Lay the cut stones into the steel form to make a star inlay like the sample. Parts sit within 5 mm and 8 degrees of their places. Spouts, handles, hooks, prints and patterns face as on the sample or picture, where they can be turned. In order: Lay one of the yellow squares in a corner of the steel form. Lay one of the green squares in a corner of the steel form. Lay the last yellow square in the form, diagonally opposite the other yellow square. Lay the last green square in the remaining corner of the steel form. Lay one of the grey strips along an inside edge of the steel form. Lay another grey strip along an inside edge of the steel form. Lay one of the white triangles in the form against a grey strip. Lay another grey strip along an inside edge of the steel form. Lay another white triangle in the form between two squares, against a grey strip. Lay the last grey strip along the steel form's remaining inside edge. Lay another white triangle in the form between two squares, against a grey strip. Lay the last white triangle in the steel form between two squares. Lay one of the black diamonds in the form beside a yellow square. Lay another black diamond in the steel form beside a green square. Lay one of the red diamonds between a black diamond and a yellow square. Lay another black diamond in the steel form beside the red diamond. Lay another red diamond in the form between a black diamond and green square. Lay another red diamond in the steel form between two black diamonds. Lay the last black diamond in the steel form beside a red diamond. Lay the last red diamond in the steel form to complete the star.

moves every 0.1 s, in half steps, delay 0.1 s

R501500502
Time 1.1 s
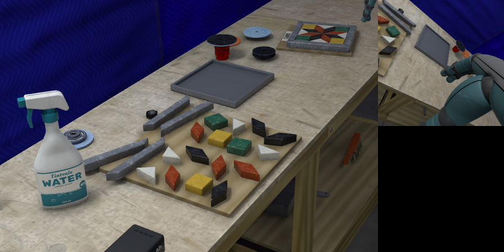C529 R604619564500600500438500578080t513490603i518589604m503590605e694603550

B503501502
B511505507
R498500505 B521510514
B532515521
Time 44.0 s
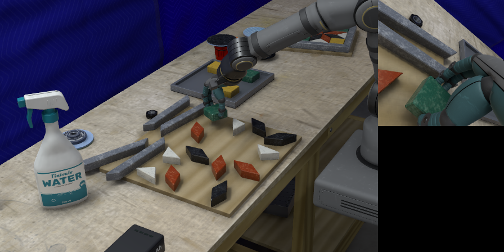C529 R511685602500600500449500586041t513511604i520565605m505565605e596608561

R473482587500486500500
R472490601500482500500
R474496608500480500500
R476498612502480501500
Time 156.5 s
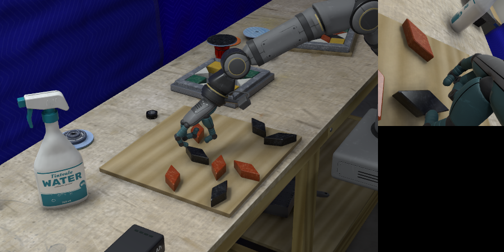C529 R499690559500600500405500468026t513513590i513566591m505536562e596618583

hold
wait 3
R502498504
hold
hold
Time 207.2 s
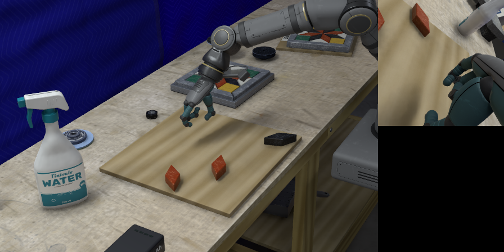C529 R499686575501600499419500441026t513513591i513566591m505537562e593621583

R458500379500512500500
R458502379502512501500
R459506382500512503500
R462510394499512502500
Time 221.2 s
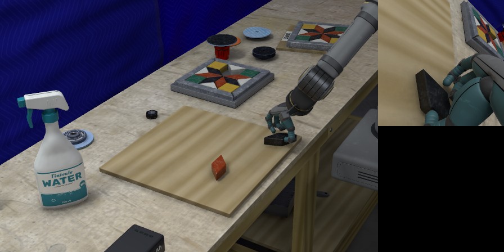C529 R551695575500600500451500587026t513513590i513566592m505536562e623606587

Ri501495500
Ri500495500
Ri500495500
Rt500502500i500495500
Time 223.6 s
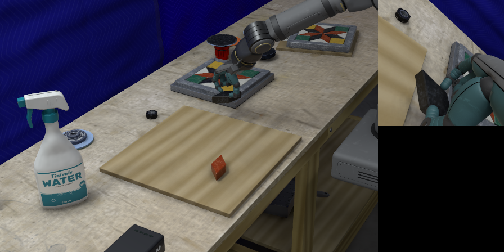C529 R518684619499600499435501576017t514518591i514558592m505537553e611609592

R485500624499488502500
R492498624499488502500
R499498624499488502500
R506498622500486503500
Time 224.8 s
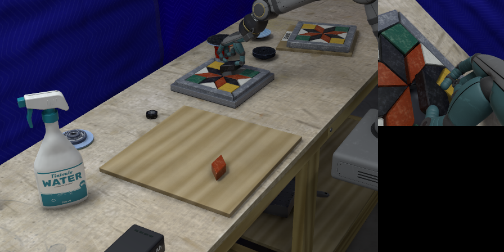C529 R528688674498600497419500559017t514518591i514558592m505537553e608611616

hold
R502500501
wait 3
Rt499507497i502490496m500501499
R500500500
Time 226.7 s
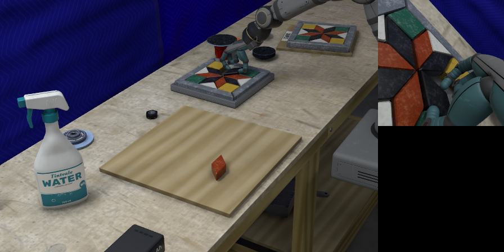C529 R529695674498600498419499558017t513518591i515558592m505538553e607612618

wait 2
R500498500
Rt500506498i501493497
R500500500t500502499i500497499
Rt500499500i500501500
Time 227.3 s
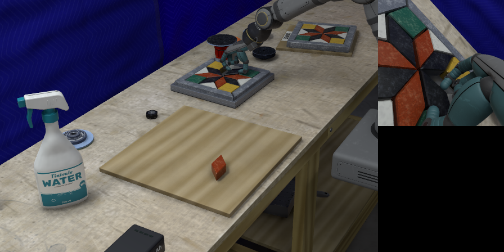C529 R529695674498600498419499558017t513518591i514558592m505538553e607612618

Rt500498500
R500496497t500497500i500502500
R496482485t500497500i500503500
R491466466t499495500i499507500m500499502
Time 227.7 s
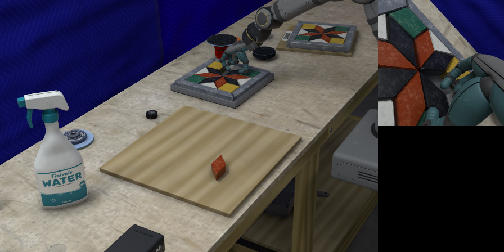C529 R529693672498600498419499558022t513515591i514561592m505538553e607612617

R485458439t500497499i499506499m500499506
R482460417500498500500m500498506
R478474399m500499506
R477486388m500500504
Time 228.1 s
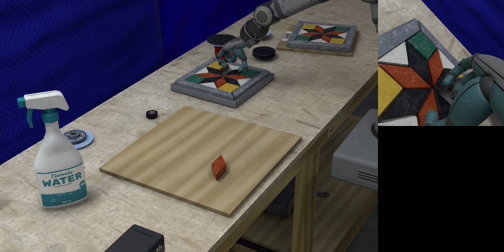C529 R526687659498600498418499558026t513513590i513566592m505536559e611608609

R476496382m500500503
R477498380501498498500
R479500382m500500501
R480500380
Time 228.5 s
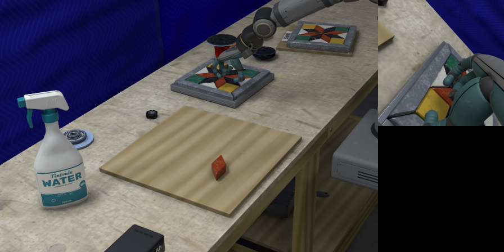C529 R521686636498600499418499557026t513513590i513566592m505536562e613607601

R480500380
R481500378498498499500
R483500380
R484500381
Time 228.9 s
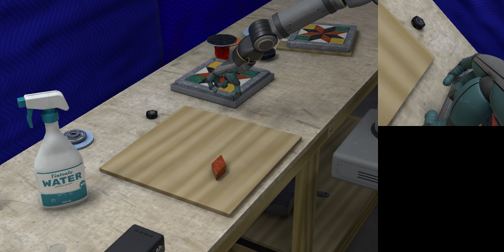C529 R518687613499600499417500556026t513513590i513566592m505536562e613607596

R484498381500500500500e490508457
R485500379500498500500
R485500379
R487500380501498498500
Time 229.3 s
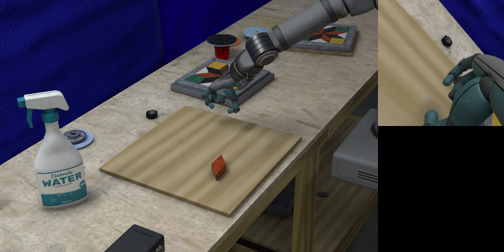C529 R515687590499600499417500555026t513513590i513566592m505536562e611609588

R489500382
R488500379
R490502380500498500500
R490506383
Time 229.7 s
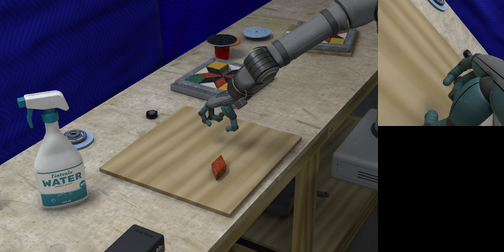C529 R513687567500600500416500555026t513513590i513566592m505536562e606614579

R493510392
R495512406
R497510428500498500500
R498508449
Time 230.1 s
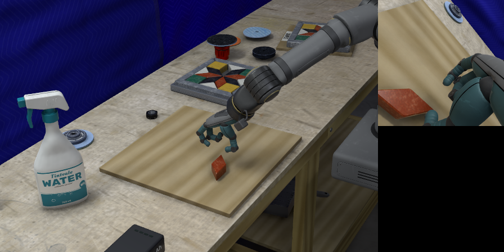C529 R511689549500600500416500554026t513513590i513566592m505536562e603620571

R498504473
hold
hold
hold
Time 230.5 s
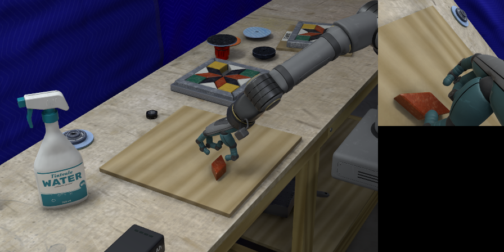C529 R511690545500600500416500554026t513513590i513566592m505536562e602621569

hold
hold
R500498503
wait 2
R500512503
R500526503498500499500
R502532504
R500526503
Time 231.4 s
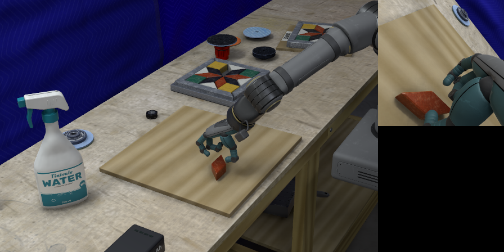C529 R511693545500600500416500554026t513513590i513566592m505536562e601622569

R500514503
hold
hold
hold
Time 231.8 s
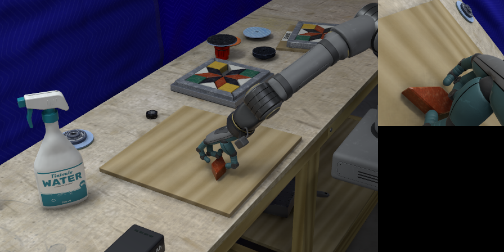C529 R511695545500600500416500554026t513513590i513566592m505536562e601623568

Rt500502500i500497500
Rt500504500i500495500
hold
Ri501495500
Rt501502500i501495500
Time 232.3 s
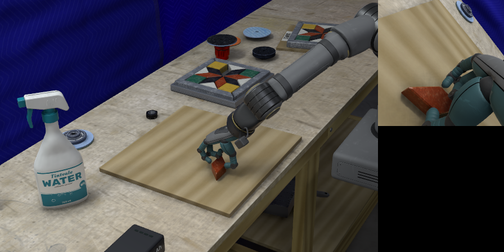C529 R511695545500600500416500554019t513516590i514560592m505536562e601623569

Ri501495500
Rt500502500i500495500
Rt499500500i500499500
Rt500504499i500497498m500500499
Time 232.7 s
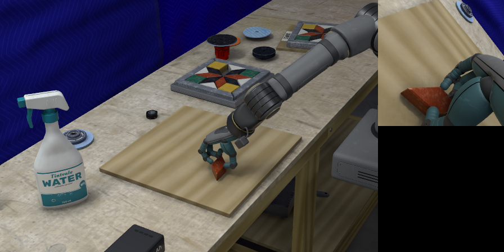C529 R511695545500600500416500554017t514517591i514558592m505536562e601623569

Rt500507498i501494497m500500497
Rt501507498i502493497
Rt501508498i502490497m500500497
R500498503m500500497
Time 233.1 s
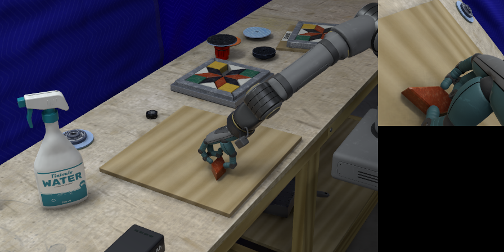C529 R511695545500600500416500554017t514518591i515558592m505537558e601623569

R499486502
R499474504m500500497
R502458521
R504454541
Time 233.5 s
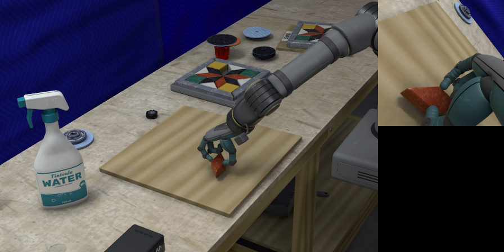C529 R511691546500600500416500554017t514518592i515558592m505537556e602621570

R506456569i501491496m500500498
R507466590500502500500
R507478610
R509490622499502502500m500501499
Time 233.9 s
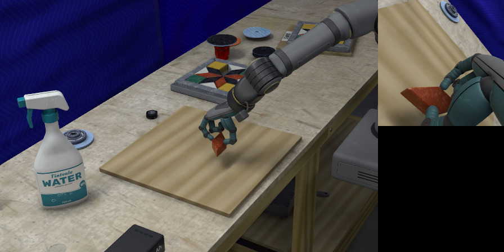C529 R512685561500600500416500554017t514518592i515558592m505537554e606614578

R511496626
R511498628
R511498628
R511498628500502500500
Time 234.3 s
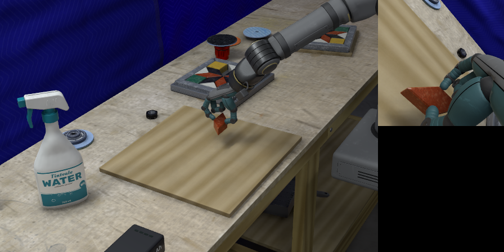C529 R515685588499600499416500555017t514518592i515558592m505538553e610609587

R511498628
R511500628
R511500628500502500500
R510498627
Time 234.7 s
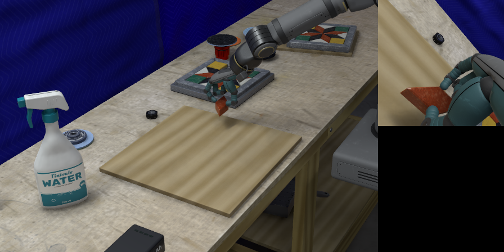C529 R516685609499600499417500555017t514518592i515558592m505538553e613607594

R510498627
R511498628499502502500
R511498628
R511498628
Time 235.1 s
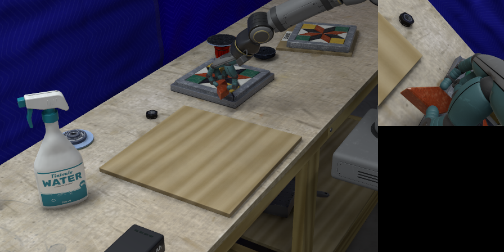C529 R518685632499600498417500556017t514518592i515558592m505538553e612607600

R510498627
R510500627
R511504628500502500500
R511510626
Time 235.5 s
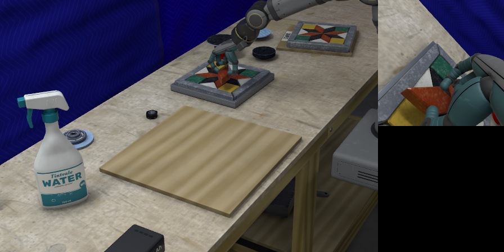C529 R520685656499600498418500557017t514518592i515558592m505538553e607610608

R511514616
R510516600499500502500
R507514578
R505510556
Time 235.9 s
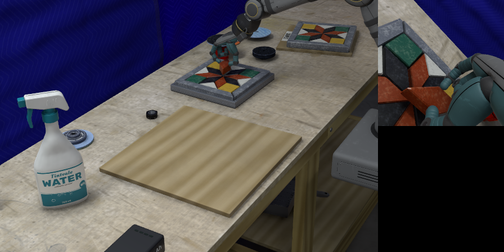C529 R522688675498600497418501557017t514518592i515558592m505538553e603614618

R502504531
hold
R500498503
hold
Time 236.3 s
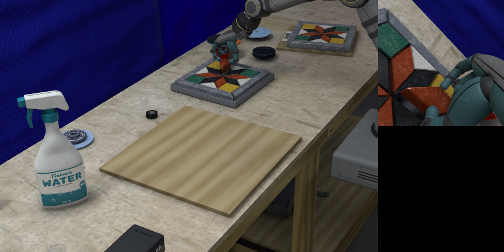C529 R522688679498600497418500557017t514518592i515558592m505538553e603615621

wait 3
R501500498
hold
hold
R500498500
hold
hold
R500504500
R500508500500500497500
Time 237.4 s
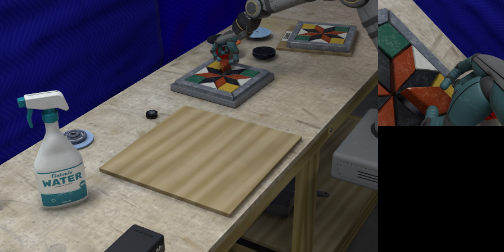C529 R522689679498600497418500557017t514518592i515558592m505538553e603615620

R502512501
R502514501t500508496
R502516501
R500516500
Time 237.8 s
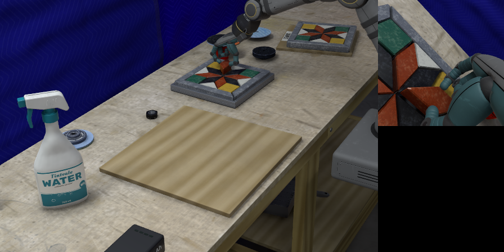C529 R522691679499600497418501557017t514518592i514558592m505538553e602616621

R500516500500502500500
R500514500
R500510500
hold
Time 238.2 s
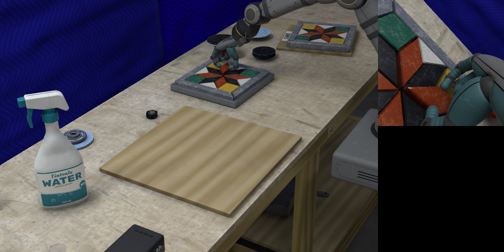C529 R522694679499600497418501558017t514518591i514558592m505538553e601616621

hold
hold
Rt500506497i501493497
R500500500t500502499i500498499
Rt500499500i500501500
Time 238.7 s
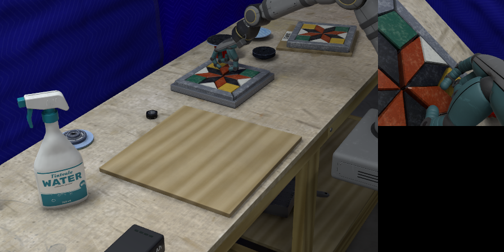C529 R522695679499600497419501558017t514518591i514558592m505538553e601616621

R500496500t500498500i500501500
R502486501t500497500i500502500
R502472501t499495500i499507500m500499503
R503454500t499497499i499506499m500500505
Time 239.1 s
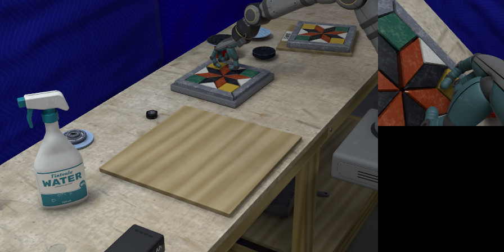C529 R522693679499600497419501558021t514515591i514561592m505537554e601616621

R506436495i499504499m500500505
R512424487i500501499m500500505
R518420479t500501500m500500504
R520426473m500500504
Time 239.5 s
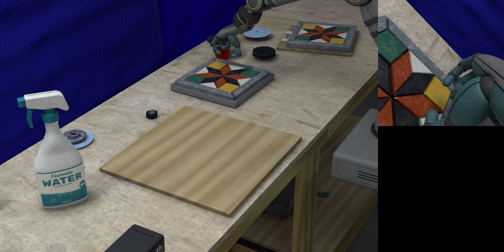C529 R524680676499600497418501558025t513514590i514565591m505537560e606612617

R523438472m500500502
R521454476
R517468480
R508482489
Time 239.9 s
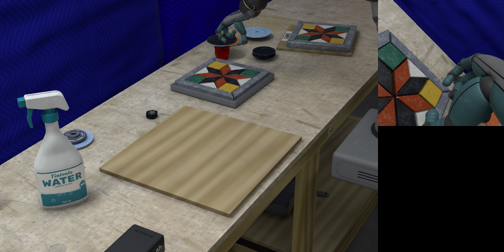C529 R528670671499600497418501558024t513514590i514565591m505537562e612608613

hold
hold
hold
hold
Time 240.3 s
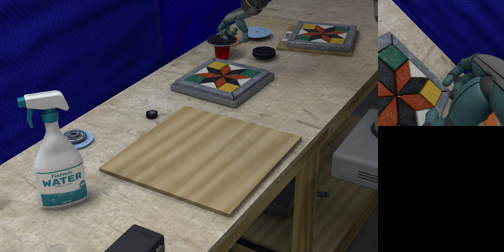C529 R528669671499600497419501558024t513514590i514565591m505537562e613608612

hold
hold
hold
hold
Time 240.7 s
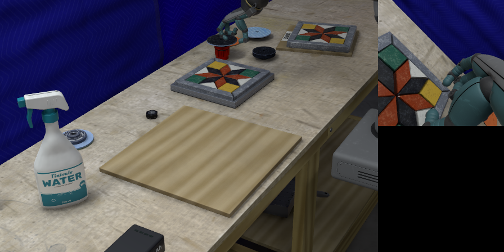C529 R528669671499600497419501558024t513514590i514565591m505537562e613608612

hold
hold
hold
hold
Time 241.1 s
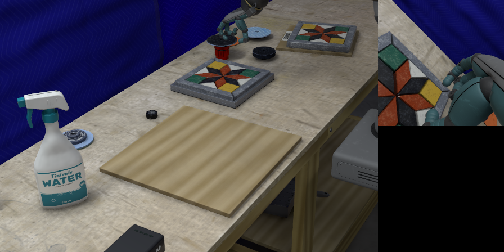C529 R528669671499600497419501558024t513514590i514565591m505537562e613608612

done
